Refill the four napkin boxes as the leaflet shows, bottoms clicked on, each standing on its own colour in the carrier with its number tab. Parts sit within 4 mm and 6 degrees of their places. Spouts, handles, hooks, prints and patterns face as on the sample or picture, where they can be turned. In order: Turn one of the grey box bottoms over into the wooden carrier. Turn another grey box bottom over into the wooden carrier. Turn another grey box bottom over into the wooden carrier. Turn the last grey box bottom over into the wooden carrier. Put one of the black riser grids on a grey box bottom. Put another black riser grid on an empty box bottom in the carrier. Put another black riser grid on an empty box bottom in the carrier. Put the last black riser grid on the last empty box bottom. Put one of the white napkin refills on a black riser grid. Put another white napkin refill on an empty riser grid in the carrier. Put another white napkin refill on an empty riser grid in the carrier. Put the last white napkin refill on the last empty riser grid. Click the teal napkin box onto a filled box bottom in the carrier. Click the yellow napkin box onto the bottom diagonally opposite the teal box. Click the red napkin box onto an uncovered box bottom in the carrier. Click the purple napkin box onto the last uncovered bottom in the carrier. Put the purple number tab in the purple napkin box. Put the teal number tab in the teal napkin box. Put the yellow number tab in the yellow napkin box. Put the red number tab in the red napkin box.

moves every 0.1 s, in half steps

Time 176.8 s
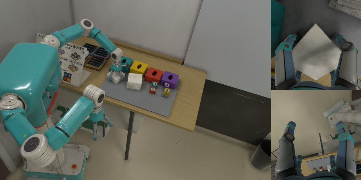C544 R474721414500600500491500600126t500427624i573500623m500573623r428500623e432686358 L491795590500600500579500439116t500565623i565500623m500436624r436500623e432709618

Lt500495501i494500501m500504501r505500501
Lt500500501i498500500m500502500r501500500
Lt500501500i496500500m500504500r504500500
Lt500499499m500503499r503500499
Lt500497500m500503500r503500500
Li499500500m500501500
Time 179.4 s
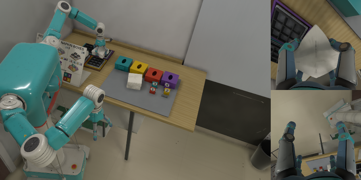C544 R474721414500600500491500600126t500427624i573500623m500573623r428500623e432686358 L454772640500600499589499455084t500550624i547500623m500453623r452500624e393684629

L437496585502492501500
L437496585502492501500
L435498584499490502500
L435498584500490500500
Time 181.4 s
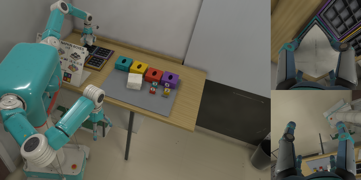C544 R474721414500600500491500600126t500427624i573500623m500573623r428500623e432686358 L425772679500600500595500468084t500550624i547500623m500453623r452500624e388683628

L498508499498500499500
L500524500
L499544502
L499556502
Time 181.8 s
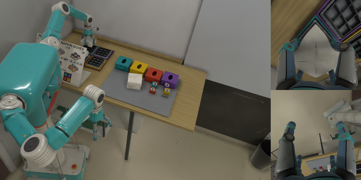C544 R474721414500600500491500600126t500427624i573500623m500573623r428500623e432686358 L425778679500600499595500468084t500550624i547500623m500453623r452500624e390686629

L497554501501500498500
L498544499
L498526499
L500512500
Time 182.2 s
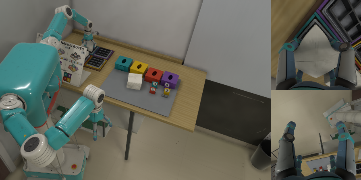C544 R474721414500600500491500600126t500427624i573500623m500573623r428500623e432686358 L425788679501600499595499468084t500550624i547500623m500453623r452500624e393691630

hold
L498498499
L498498499
hold
Lr500500499
Lt500503500i504500500m500496500r496500500
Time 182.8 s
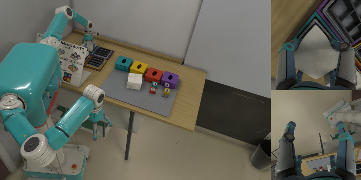C544 R474721414500600500491500600126t500427624i573500623m500573623r428500623e432686358 L425789679501600500595499468084t500550624i547500623m500453623r452500623e394692630

Lt500510500i512500500m500488500r489500500
Lt500513500i516500500m500484500r485500500
Lt500511499i514500499m500486499r487500499
Li508500499m500492499r492500499
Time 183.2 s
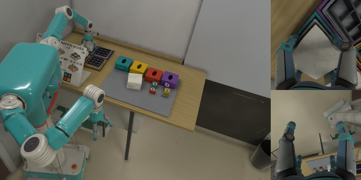C544 R474721414500600500491500600126t500427624i573500623m500573623r428500623e432686358 L425789679501600500595499468113t500563623i563500623m500437623r437500623e394692630

hold
Lt500501500
hold
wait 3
L498496499
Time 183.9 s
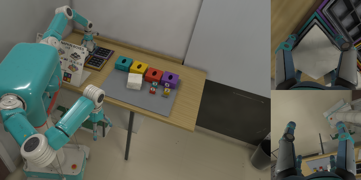C544 R474721414500600500491500600126t500427624i573500623m500573623r428500623e432686358 L425789679501600500595499468117t500565623i565500623m500435623r435500623e394692630

L498486499
L500472500
L504450495
L513436488500498500500
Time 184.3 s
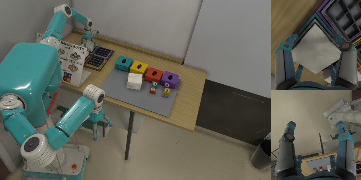C544 R474721414500600500491500600126t500427624i573500623m500573623r428500623e432686358 L426783679501600500595499468117t500565623i565500623m500435623r435500623e391688630

L529444469
L547462450500496500500
L564480435500496500500
L572492425500496500500
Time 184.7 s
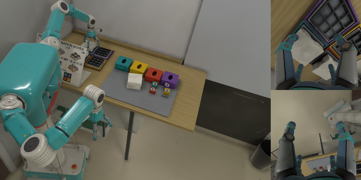C544 R474721414500600500491500600126t500427624i573500623m500573623r428500623e432686358 L435774668501600500596499471117t500565623i565500623m500435623r435500623e389683628

L576498420500494500500
L576498420500494500500
L576498420500494500500
L575498422500494500500
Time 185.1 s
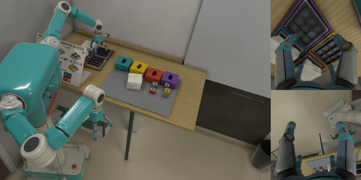C544 R474721414500600500491500600126t500427624i573500623m500573623r428500623e432686358 L453774651500600500597500475117t500565623i565500623m500435623r435500623e393685629

L575498422498494499500
L576496420498494499500
L573496421500494500500
L573498421
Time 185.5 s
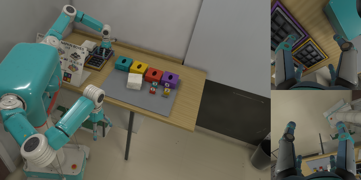C544 R474721414500600500491500600126t500427624i573500623m500573623r428500623e432686358 L470774633500600500598500479117t500565623i565500623m500435623r435500623e403692629

L573498421500496500500e567528487
L575496422500494500500
L576496420500494500500
L574498419500494500500
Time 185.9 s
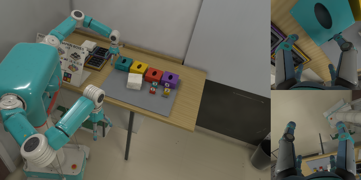C544 R474721414500600500491500600126t500427624i573500623m500573623r428500623e432685358 L487774616500600500598500483117t500565623i565500623m500435623r435500623e419698625

L575498422500494500500
L575496422501494498500
L573496421501496498500
L573496421500496500500
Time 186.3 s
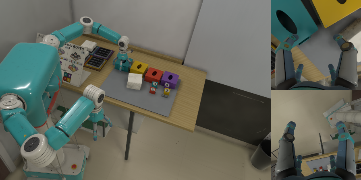C544 R474721414500600500491500600126t500427624i573500623m500573623r428500623e432685358 L504774598500600500599500487117t500565623i565500623m500435623r435500623e435705616

L573498421500494500500
L573498421501494498500
L570496424501496498500
L565496431500496500500
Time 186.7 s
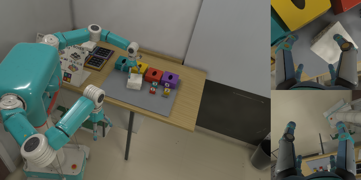C544 R474721414500600500491500600126t500427624i573500623m500573623r428500623e432685358 L520774581500600500600500491117t500565623i565500623m500435623r435500623e451709599

L548496448500496500500
L530496467
L514496486
hold
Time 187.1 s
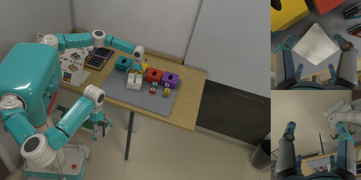C544 R474721414500600500491500600126t500427624i573500623m500573623r428500623e432685358 L528774572499600499600501493117t500565623i565500623m500435623r435500623e458711587

hold
hold
hold
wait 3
L497510501m500499500
